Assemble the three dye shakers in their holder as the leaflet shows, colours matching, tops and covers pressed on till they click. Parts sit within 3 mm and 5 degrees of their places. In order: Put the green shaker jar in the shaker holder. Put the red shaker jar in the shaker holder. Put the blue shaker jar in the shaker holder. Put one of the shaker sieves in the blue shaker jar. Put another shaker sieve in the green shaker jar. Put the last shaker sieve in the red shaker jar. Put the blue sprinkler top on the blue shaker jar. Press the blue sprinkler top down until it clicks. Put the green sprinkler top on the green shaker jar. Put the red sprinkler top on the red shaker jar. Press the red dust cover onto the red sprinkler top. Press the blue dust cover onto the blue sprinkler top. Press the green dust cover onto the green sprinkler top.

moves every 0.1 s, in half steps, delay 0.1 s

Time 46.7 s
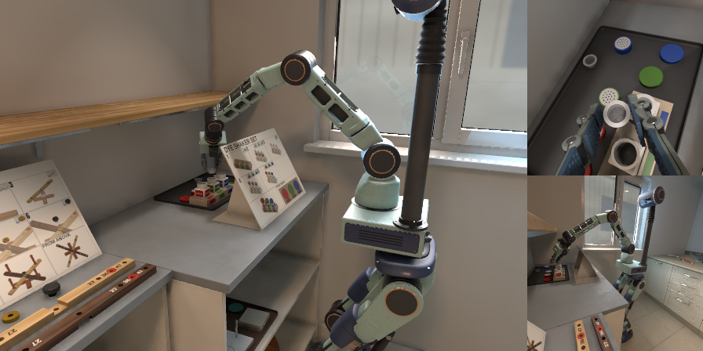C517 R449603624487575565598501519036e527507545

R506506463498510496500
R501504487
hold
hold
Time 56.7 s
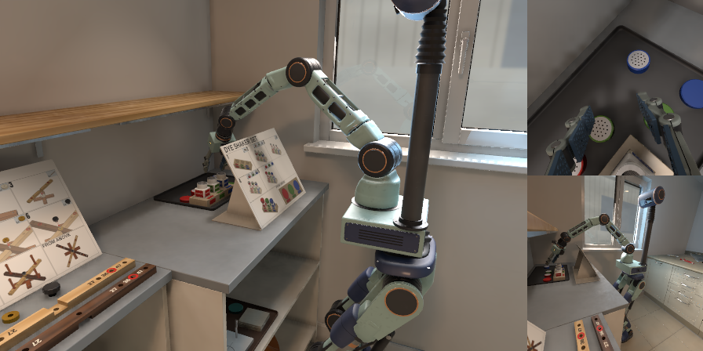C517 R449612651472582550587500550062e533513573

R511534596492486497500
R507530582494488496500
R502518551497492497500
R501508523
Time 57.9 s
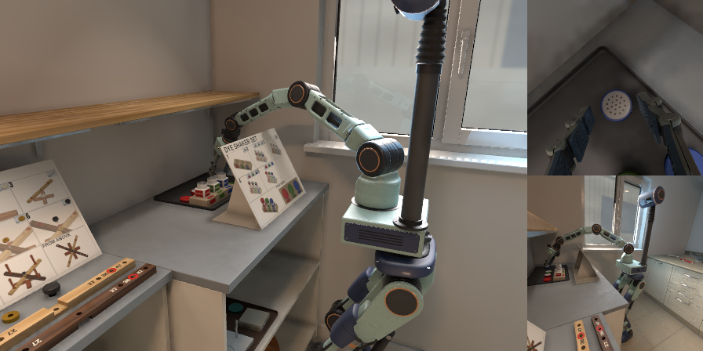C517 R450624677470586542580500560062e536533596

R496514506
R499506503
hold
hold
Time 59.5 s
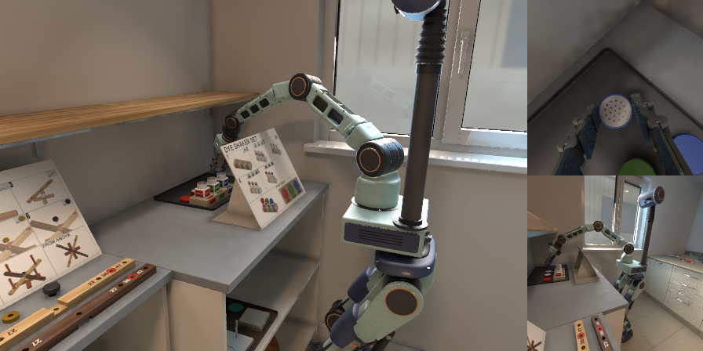C517 R451617670469583546583500556044e537525591

R518450405513524505500
R517452403511526504500
R516456400511528504500
R515466398512526503500
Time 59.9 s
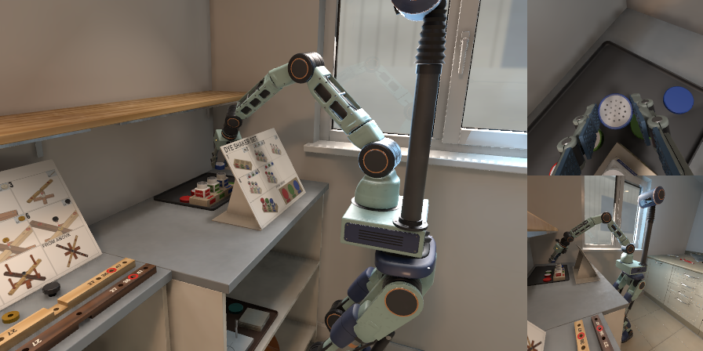C517 R455606649473577558591501541044e534508566

R513484403512524502500
R511504419509522501500
R507514449507514501500
R503510477504506500500
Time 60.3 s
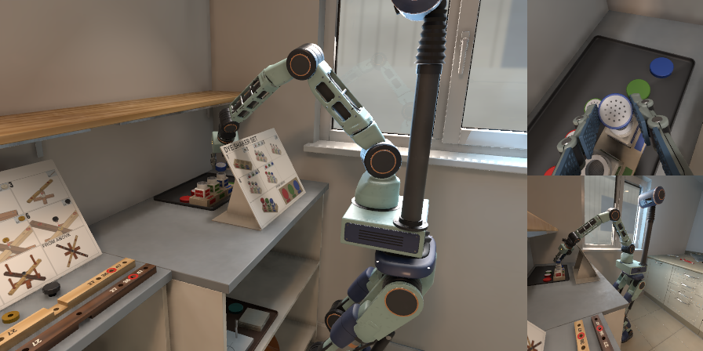C517 R458604630482572567597501526044e531503544

hold
hold
hold
hold
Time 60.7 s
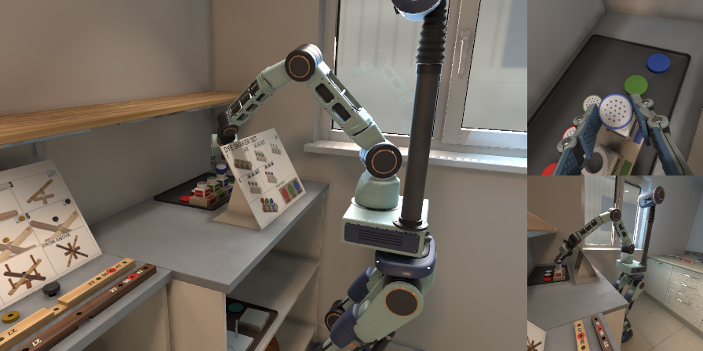C517 R458604629483571569597500524044e530504540

hold
R497502499
hold
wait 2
R500502500500514500500
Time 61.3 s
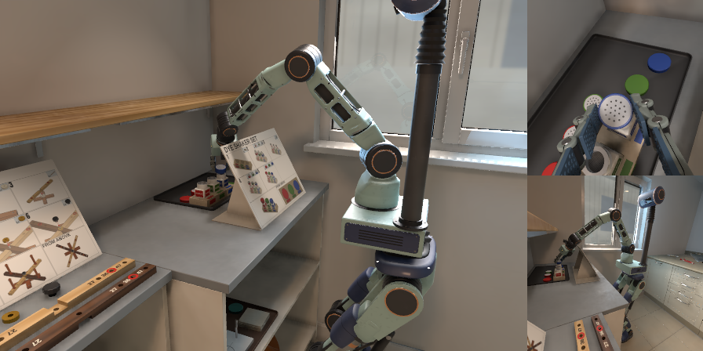C517 R458605628483571569597500524044e529504540

R499506498500524500500
R498514496499516498500
R499516498
R501510502
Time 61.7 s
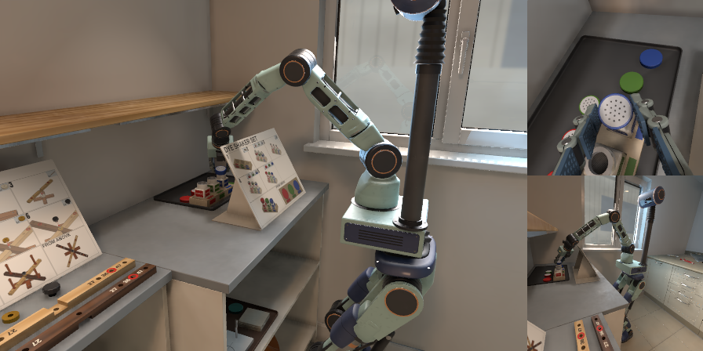C517 R457607628491571570599500513044e526507540

hold
R500500504
R499500509
R499502509488502498500
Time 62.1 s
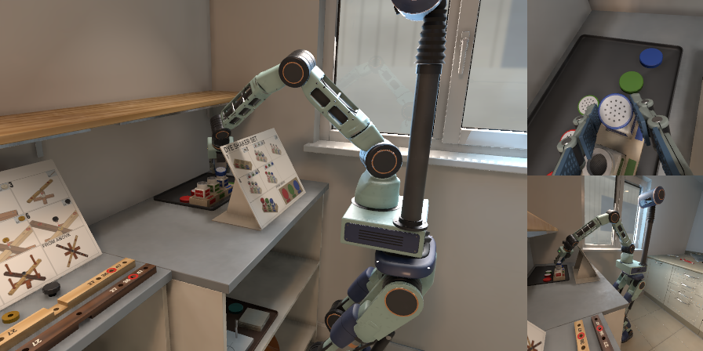C517 R457607629491571570599500513044e525508540

R500504504477500497500
R498504505468500496500
R498506505468500496500
R499504503478500499500
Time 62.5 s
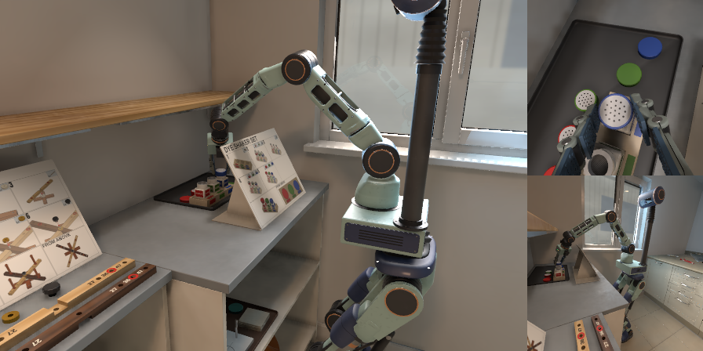C517 R457608630493582557599500513044e528507550

hold
hold
hold
hold
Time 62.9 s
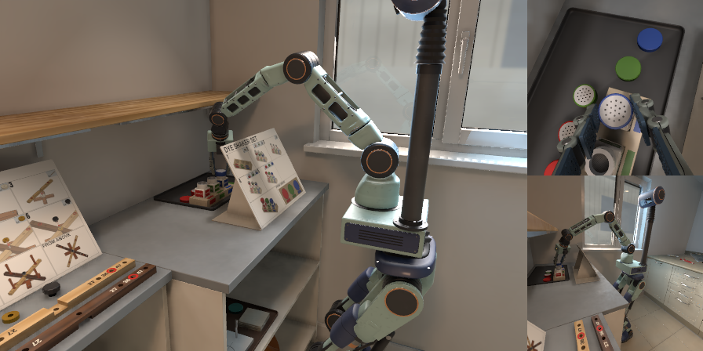C517 R457608630493586551599500513044e529508555

R500512500
R500524500
R499526503
R500526504
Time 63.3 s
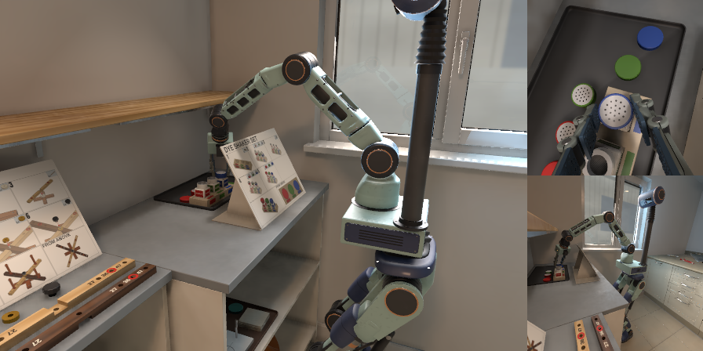C517 R457610630493585552599500513044e529508555

R498530505
R499530503
R498522501
R499510498
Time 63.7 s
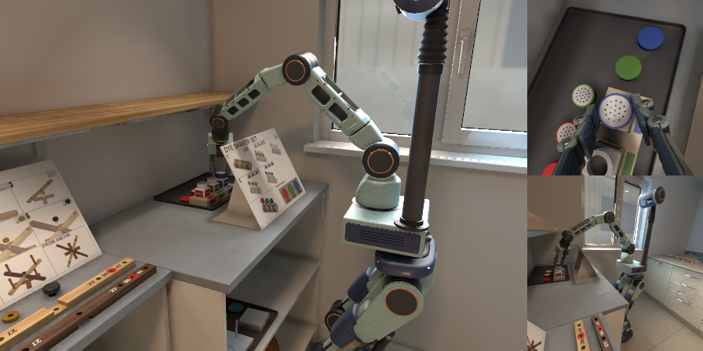C517 R457611630493585552599501513044e528509555

R499498498
R499486498
R500484500
hold
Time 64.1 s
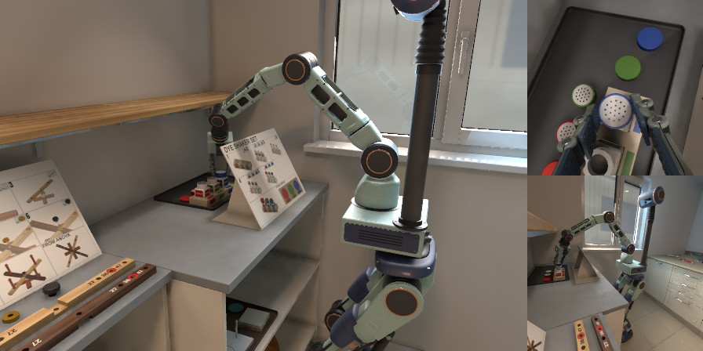C517 R457609630493585552599500513044e529508555

hold
hold
R499510498
R499516498500500500511
R499514498
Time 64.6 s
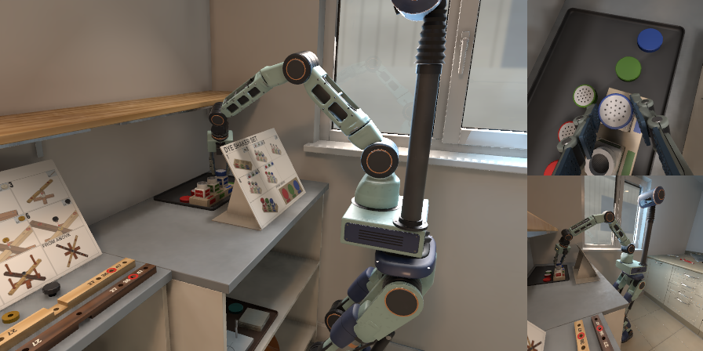C517 R457609630493585551599500513044e529508555

hold
hold
R501496502
R502482504
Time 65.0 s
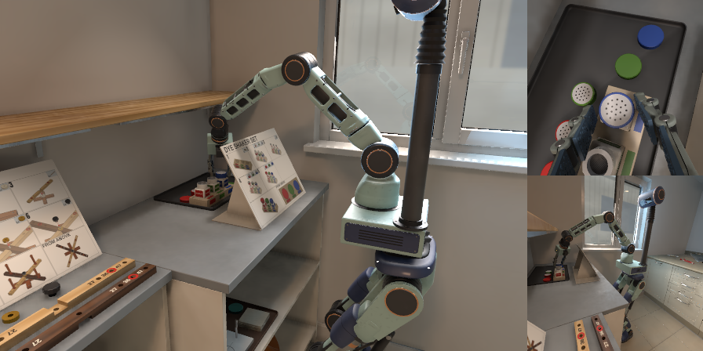C517 R457611630493585551599500513055e528509555

R502466504500496500500
R493466514504488500500
R482476523510480502507
R465502530511472504500
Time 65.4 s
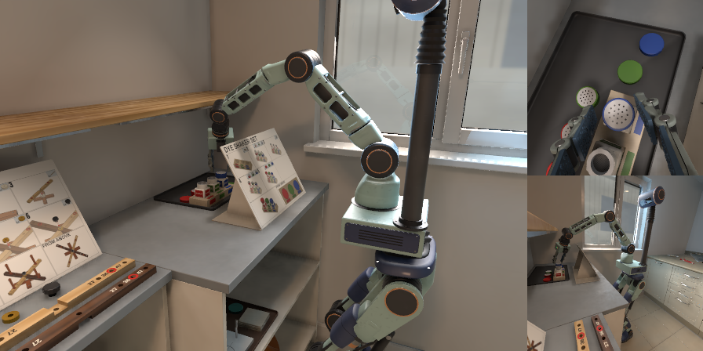C517 R457605632491585552599500517055e531506555

R455526532510466502500
R449548528504466500500
R449560518497472499500e483540551
R466562506490480498500
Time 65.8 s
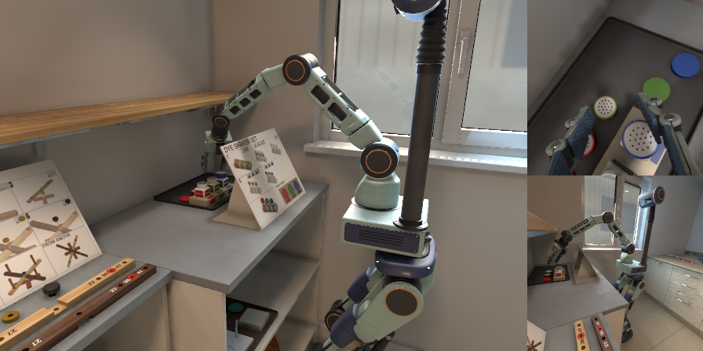C517 R448610638478581554592500539062e529510560

R483556496487486495500
R495532493
hold
R500506496498500501500
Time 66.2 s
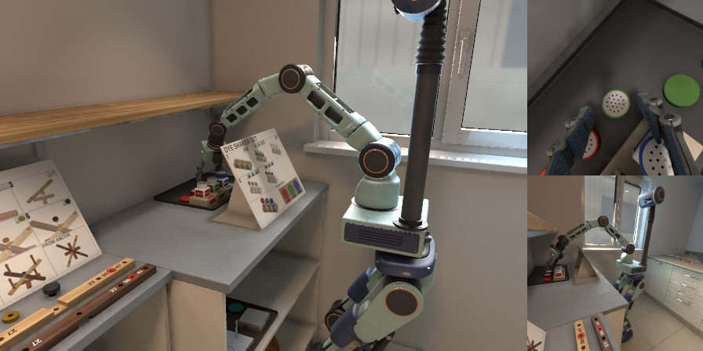C517 R443620639475585546587500548062e527517569

hold
hold
R501506497497496499500
R500504500494488496500
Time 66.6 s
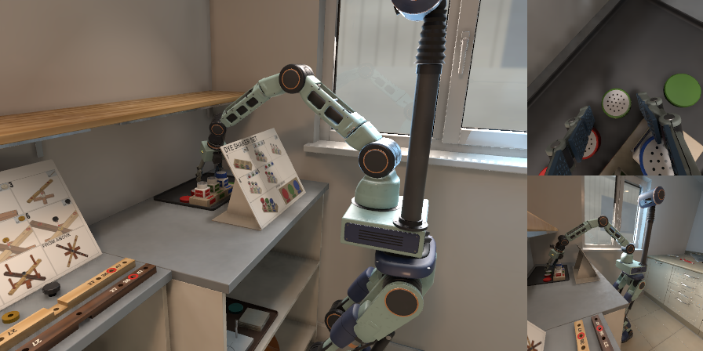C517 R443620638475586545587500549062e527517569

R500504504491482495500
R498504510489480494500
R495520513492486497500
R490538517497494499500
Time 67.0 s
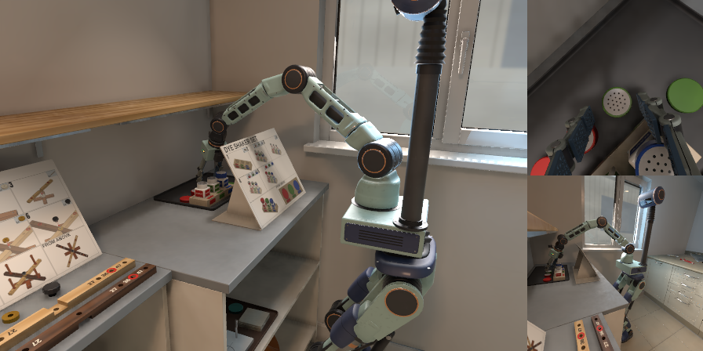C517 R443621639474589537581500559062e530518576

R488536512500498500500
R491522510
R498510505
hold
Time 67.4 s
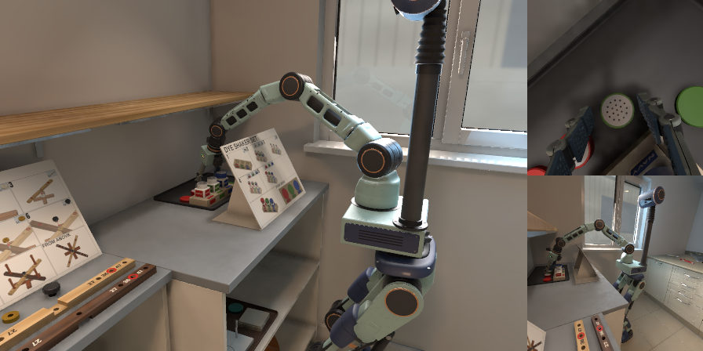C517 R441628642473590535579500561062e528524580

hold
R500500500500500500460
R500500500500500500460
R499500498500500500460
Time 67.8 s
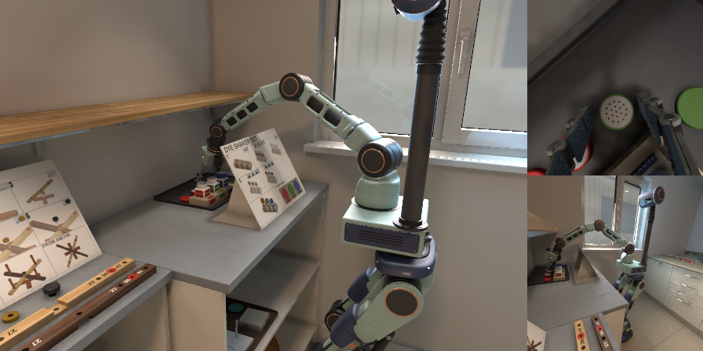C517 R441628642473590535579500561061e528525580

R499500498500500500460
R500500500500500500490
R500500500500500500490
R500496500500500500490
